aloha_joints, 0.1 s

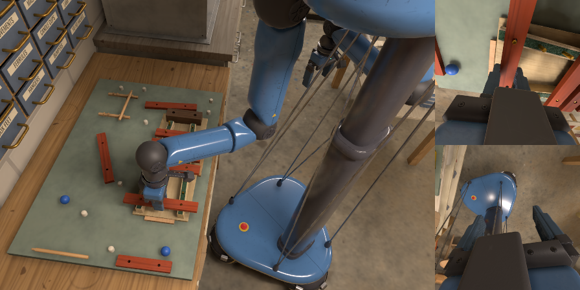R joints 4 -40 142 0 -102 1, 195 -223 127, 0 0 -100, -7 -100 0, 94. L joints 81 -8 111 0 -103 -36, 129 519 73, -1 0 -100, 70 -71 -1, 29. Torso joints 770. Base. Camera -307 695 930, 46 -41 -79, -62 -79 4
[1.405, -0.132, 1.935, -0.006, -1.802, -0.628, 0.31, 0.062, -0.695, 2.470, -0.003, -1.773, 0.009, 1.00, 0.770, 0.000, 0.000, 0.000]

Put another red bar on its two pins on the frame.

[1.404, -0.132, 1.933, -0.007, -1.802, -0.628, 0.47, 0.061, -0.694, 2.470, -0.003, -1.773, 0.010, 1.00, 0.770, 0.000, 0.000, 0.000]
